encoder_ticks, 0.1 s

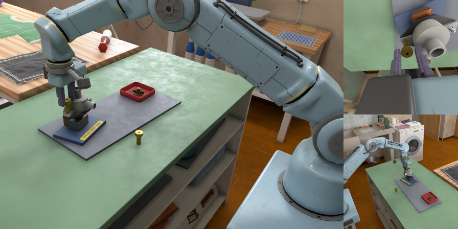R joints -18 56 -10 63 -11 73 -20, 703 147 136, 0 0 -100, 13 -99 0, 28. Torso joints 479. Base. Camera 72 658 586, 43 -74 -52, -84 -54 9
1847,2687,1933,2764,1928,2874,1819,28,479,0,0,2048

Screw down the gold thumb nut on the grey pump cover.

1881,2671,2006,2789,1862,2853,1572,28,479,0,0,2048
